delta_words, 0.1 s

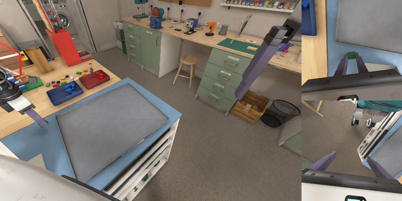R 269 180 183, 0 100 0, -94 0 34, 128. L -518 472 330, 0 100 1, 85 1 -52, 30. Base. Head 20 45. Camera 1368, 0 71 71, 100 0 0

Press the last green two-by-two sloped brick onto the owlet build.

R right 0 L left 37 up 15 near 37 tipnear 1 cw 2 close 30 B500500500 E499500
